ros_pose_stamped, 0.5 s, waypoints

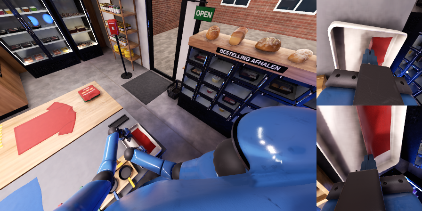R 377 -19 46, 16 -38 -91, 35 -84 41, 2. L 561 59 45, 15 -38 -91, 35 -84 41, 2. Base. Camera 102 -28 938, 60 -23 -77, -36 -93 0
right_pose: {position: {x: 0.3769, y: -0.0190, z: 0.0458}, orientation: {x: 0.958, y: 0.194, z: 0.042, w: 0.207}}
right_gripper: {position: 0.0021}
left_pose: {position: {x: 0.5607, y: 0.0588, z: 0.0448}, orientation: {x: 0.958, y: 0.194, z: 0.039, w: 0.206}}
left_gripper: {position: 0.0020}
base: {forward: 0.0000, left: 0.0000, turn_left: 0.000}

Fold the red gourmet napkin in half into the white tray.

right_pose: {position: {x: 0.3669, y: 0.0040, z: 0.0284}, orientation: {x: 0.951, y: 0.192, z: 0.047, w: 0.237}}
right_gripper: {position: 0.0000}
left_pose: {position: {x: 0.5505, y: 0.0823, z: 0.0279}, orientation: {x: 0.950, y: 0.196, z: 0.048, w: 0.237}}
left_gripper: {position: 0.0007}
base: {forward: 0.0001, left: -0.0002, turn_left: 0.000}
